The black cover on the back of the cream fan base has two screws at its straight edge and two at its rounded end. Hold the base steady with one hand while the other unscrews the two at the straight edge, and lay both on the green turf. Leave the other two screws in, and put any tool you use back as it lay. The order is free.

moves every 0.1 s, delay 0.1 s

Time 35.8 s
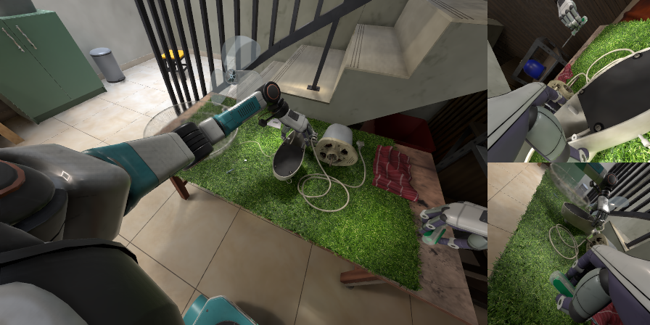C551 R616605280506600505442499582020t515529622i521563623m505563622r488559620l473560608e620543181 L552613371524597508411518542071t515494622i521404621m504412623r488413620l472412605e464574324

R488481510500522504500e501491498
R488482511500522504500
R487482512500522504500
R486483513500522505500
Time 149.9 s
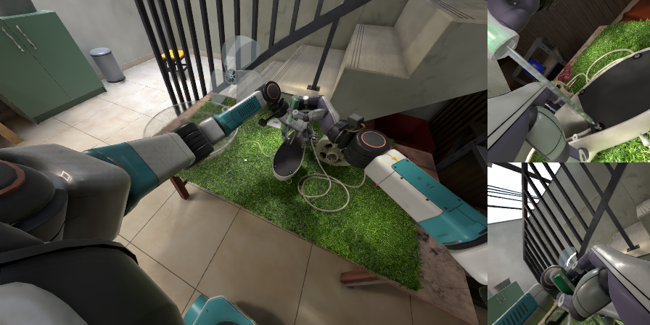C551 R536567359412515545540473587014t515532621i521562623m504560623r488560619l473559608e599570241 L552613371524597508411518542071t515494622i520404621m503412623r487414620l472412605e464575324

R498501496503521503500
R498501496502522503500e495508498
R497501496502524504500r500496499e489511502
R497501496503525504500e480519505
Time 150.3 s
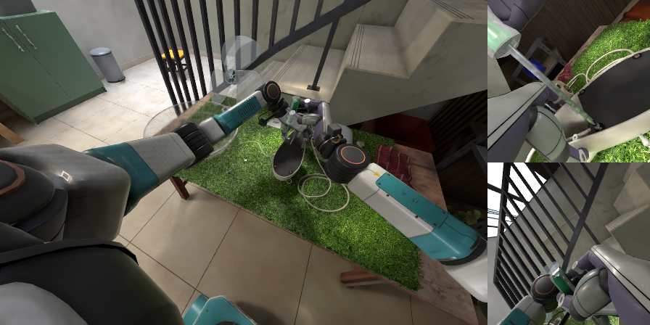C551 R537567359428510569564473572014t515532622i521562623m504560623r488560619l473559608e598572240 L552613371524597508411518542071t515494622i520404621m503412623r487414620l472412605e464575324

R496501496503526504500e472525507
R496501496502528504500m501497498r501495498e465527511
R495501497502528504500e458526514
R495501498503528504500e453523516
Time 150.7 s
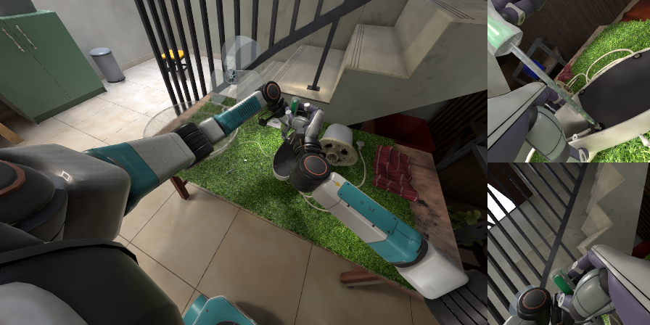C551 R536568358465504593591476535014t515532621i521562623m505560623r488560619l473559608e583584245 L552613371524597508411518542071t515494622i520404621m503412623r487414620l472412605e464575324

R496501498503528504500e450517518
R495501498502527504500e451511519
R496501499502524504500e458502522
R497501500502520503500e470493522
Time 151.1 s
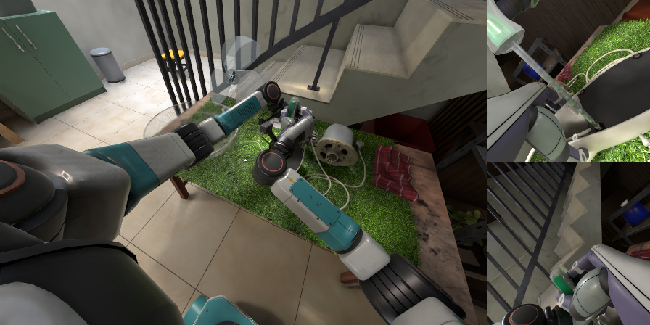C551 R536568357499500600598481501014t515532621i521562623m505560622r488560619l473559608e568589250 L552613371524597508411518542071t515494622i520404621m503412623r487414620l472412605e465575324

R498501501501516502500e480489520
R498501500501509501500
hold
hold
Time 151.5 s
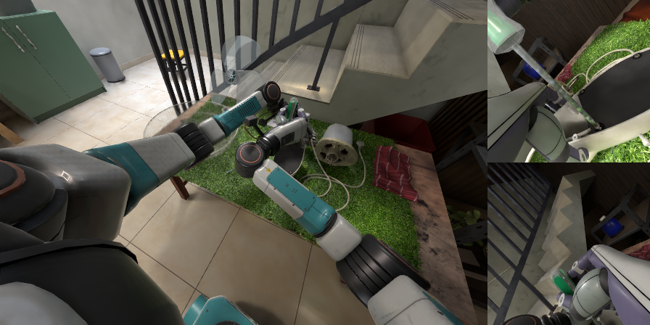C551 R536568357517497598597484482014t515532621i521562623m505560622r488560619l473559608e558586258 L552613371524597508411518542071t515494622i520404621m503412623r487414620l472412605e465575324

hold
R500503502499500500500e503497503
R501505502499498500500e507496502
R503505502499492499500e519498495
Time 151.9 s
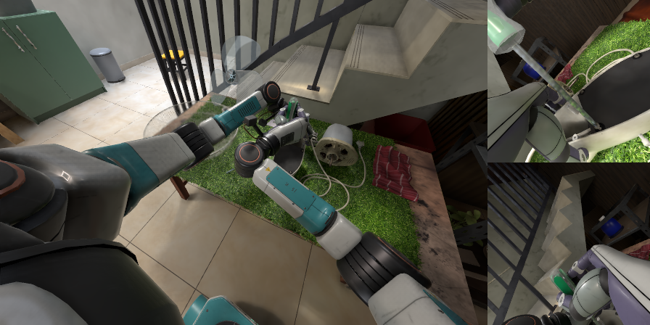C551 R536568357517498598597484483014t515532621i521562623m505560622r488560619l473559608e558586259 L552613371524597508411518542071t515494622i520404621m503412623r487414620l472412605e465575324

R504504501498484497500e532498487
R505503502497476496500e545495481
R506503503496470495500
R506504503496467495500m500498500r500496499e549494470
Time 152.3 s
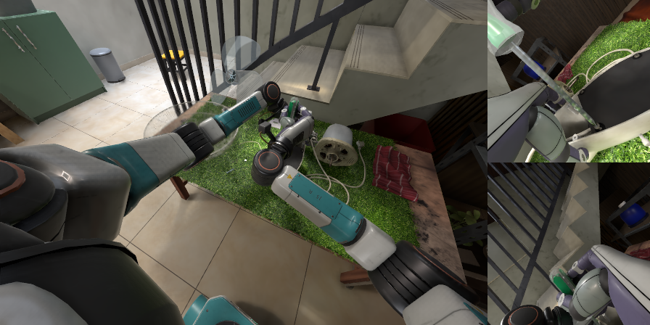C551 R536568358491500600598480509014t516532622i521561623m505560622r488560619l473559608e571584254 L552613371524597508411518542071t515494622i520404621m503412623r487414620l472412605e465575324

R505504503497466495500e540499466
R504504503497466495500e534497469
R504503503497466494500e533486478
R503503503497467494500e531477488
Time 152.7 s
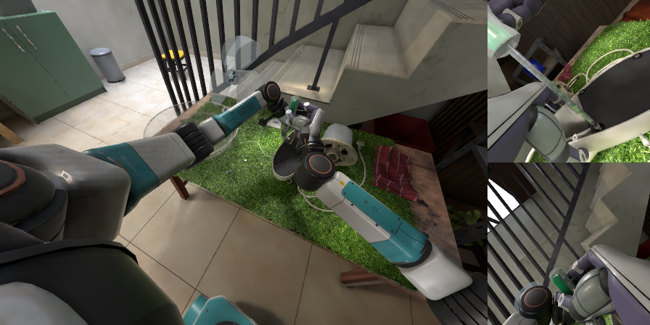C551 R536568359441507580576474559014t516532622i521562623m505560623r488560619l473559608e592580241 L552613371524597508411518542071t515494622i520404621m503412623r487414620l472412605e465575324

R503503503497469495500
R503503503497471495500
R503504503497473496500
R502504503497475496500
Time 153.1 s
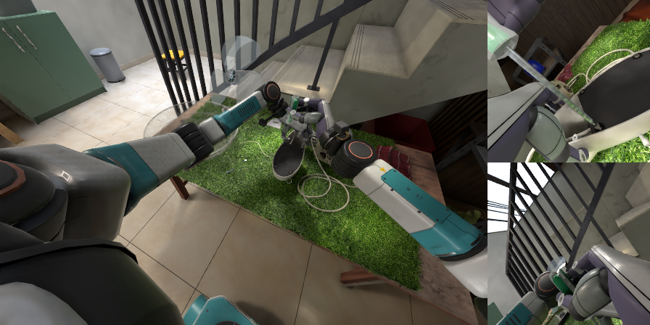C551 R537568360416513553548472583014t516532622i521562623m505560623r488559619l473559608e598573240 L552613371524597508411518542071t515494622i520404621m503412623r487414620l472412605e465575324

R501504503497477496500
R500505503498477496500e490494519
R500505503498477496500e486492523
R500505503498476495500e484486529
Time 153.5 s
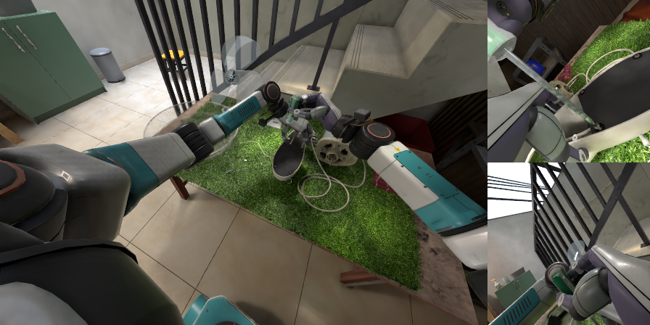C551 R536568360403519517512474596014t516532622i521562623m505560623r488560619l473559608e594568249 L552613371524597508411518542071t515494622i520404621m503412623r487414620l472412605e465575324

R500505503498475495500
R499505502498477496500
R499505501498481496500
R500503499499489498500
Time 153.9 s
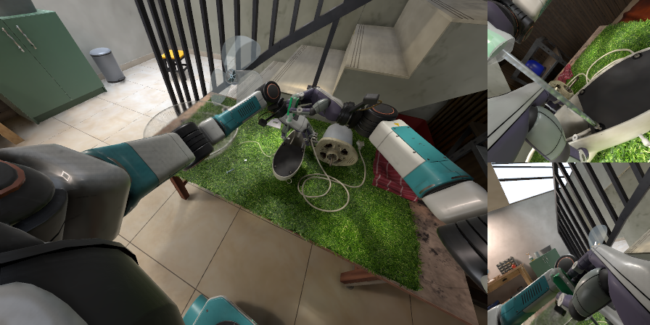C551 R536568360404524486480476595014t516532622i521562623m505560623r488559619l473559608e585559264 L552613371524597508411518542071t515494622i520404621m503412623r487414620l472412605e464575324

R500501498
R501501497500505500500
R501501497501512501500
R501501495501516502500
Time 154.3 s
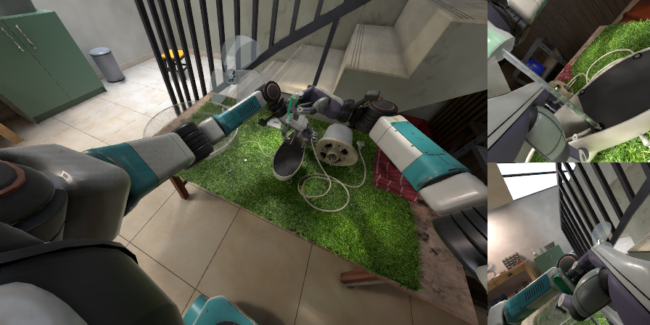C551 R536567360403524492486476596014t516532622i521562623m505560623r488560619l473559608e588561260 L552613371524597508411518542071t515494622i520404621m503412623r487414620l472412605e464575324

R501502495502519503500 Lt502485499i501505501r499501500
R501501495502519503500
R501501495502518503500
R500501496502518503500
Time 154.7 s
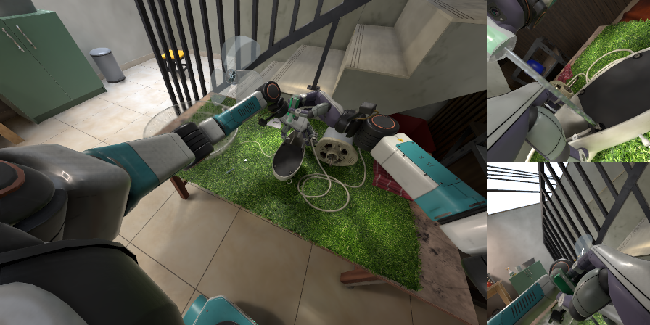C551 R536567360403520516511474596014t515532621i521562623m505560623r488560619l473559608e594566250 L552613371524597508411518542071t515494622i521404621m503412623r487414620l472412605e464575324

R499501496502518502500
R499501496502518502500
R499501495502518503500
R499501496502519503500
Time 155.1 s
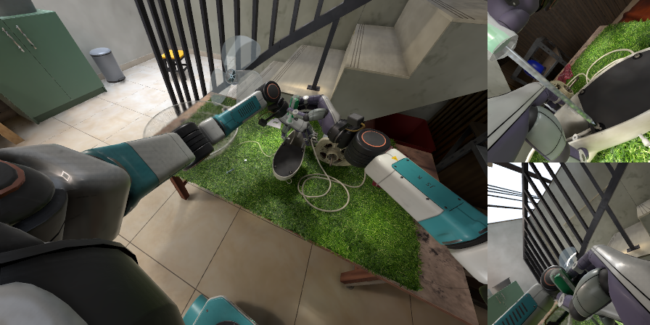C551 R536567359411516542537472589014t515532621i521562623m505560623r488560619l473559608e598570243 L552613371524597508411518542071t515494622i521404621m503412623r486414620l472412605e464575324

R498501496502521503500
R497501496502522504500e495507498
R497501495502523504500e489513501
R497501496503525504500e480520504
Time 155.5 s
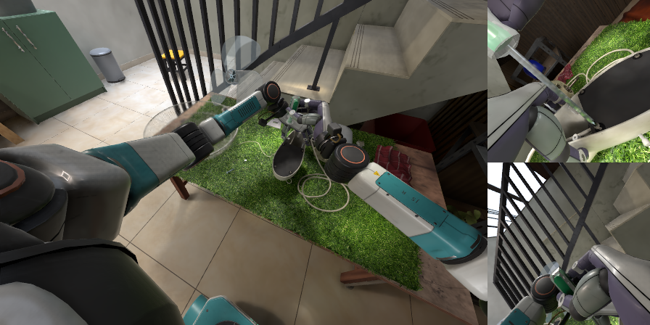C551 R537567359428510568564473572014t515532621i521562623m505560623r488560619l473559608e598572240 L552613371524597508411518542071t515494622i521404621m503412623r486414620l472412605e464575324

R496501496503527504500e472525507
R496501496502528504500e465527510
R496501497502528504500e459526513
R495501498503528504500t499525488m500497498e453523516
